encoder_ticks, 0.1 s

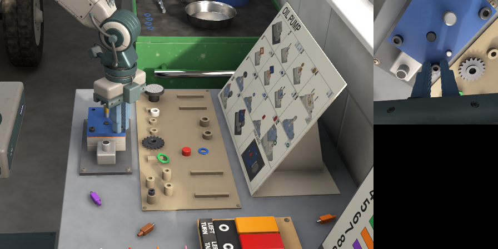R joints 55 16 31 112 -10 54 -153, 440 -209 65, 0 0 -100, 73 69 0, 12. Torso joints 422. Base. Camera 431 -1311 766, 12 84 -53, 99 -11 5
2673,2234,2397,3325,1932,2665,310,12,422,0,0,2048

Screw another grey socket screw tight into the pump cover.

2651,2230,2369,3325,1944,2664,440,0,422,0,0,2048
